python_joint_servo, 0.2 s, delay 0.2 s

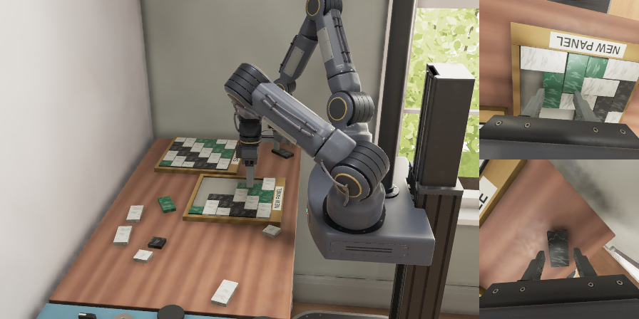R joints 43 21 -5 121 -28 25 18, 275 -446 40, 0 0 -100, -67 -74 0, 52. L joints -30 70 29 87 -52 63 -92, 361 -145 50, 0 10 -99, -5 99 10, 52. Torso joints 528. Base. Camera 189 1340 864, 12 -89 -44, -99 -13 -2
right.servo_j([0.755, 0.372, -0.089, 2.106, -0.484, 0.443, 0.313])
right.gripper.move(0.052)
left.servo_j([-0.515, 1.215, 0.505, 1.510, -0.912, 1.094, -1.612])
left.gripper.move(0.052)
torso.move(0.528)
base.move(0.000, 0.000, 0.000)

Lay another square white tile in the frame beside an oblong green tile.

right.servo_j([0.755, 0.370, -0.088, 2.105, -0.483, 0.445, 0.313])
left.servo_j([-0.429, 0.993, 0.443, 1.865, -0.904, 0.902, -1.182])
